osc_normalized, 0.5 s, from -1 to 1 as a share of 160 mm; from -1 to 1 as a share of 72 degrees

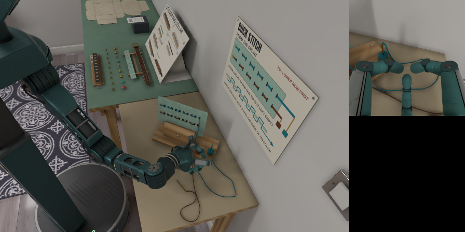R 311 -587 76, 68 -58 -45, -71 -66 -23, 16, tips 0 -16 136, 14 8 136, -14 8 136. Base. Camera -194 -753 889, 56 37 -74, 59 -81 4

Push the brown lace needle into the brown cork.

[-0.320, 0.016, -0.137, 0.352, 0.153, -0.240, 0.78, 0.000, 0.000, 0.000, 0.000, 0.000, 0.000, 0.000, 0.000, 0.000, 0.000, 0.000, 0.000]
